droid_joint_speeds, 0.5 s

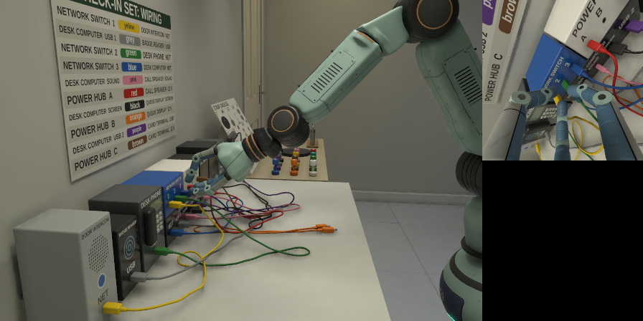R joints -12 11 113 39 -17 146, 620 85 132, 84 0 -54, -54 0 -84, 18, tips 0 -16 146, 16 8 147, -15 8 146. Torso joints 115. Base. Camera 354 903 381, 18 -96 -22, -98 -19 -1

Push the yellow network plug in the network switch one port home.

[-0.09, 0.02, -0.08, 0.60, 0.05, -0.56, 0.86, 0.000, -0.003, 0.001, 0.000, 0.000, 0.000, 0.000, 0.002, 0.000, 0.000, 0.000, 0.000, 0.000]
